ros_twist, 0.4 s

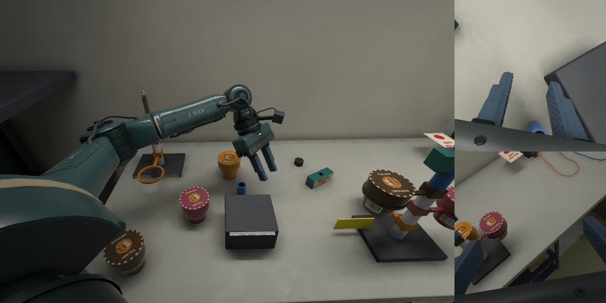R 474 -351 1202, 82 7 -57, 8 -100 0, 110. L 510 205 963, -5 -53 -84, -100 9 0, 38. Base. Head 35 36. Camera 101 50 1339, 66 46 -59, 57 -82 0

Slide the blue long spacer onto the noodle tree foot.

right_twist: {linear: {x: 0.000, y: 0.000, z: 0.000}, angular: {x: 0.00, y: 0.00, z: 0.00}}
right_gripper: {position: 0.110}
left_twist: {linear: {x: 0.000, y: 0.000, z: 0.000}, angular: {x: 0.00, y: 0.00, z: 0.00}}
left_gripper: {position: 0.038}
cmd_vel: {linear: {x: -0.002, y: 0.000}, angular: {z: 0.319}}
head: {pan: 0.00, tilt: 0.00}
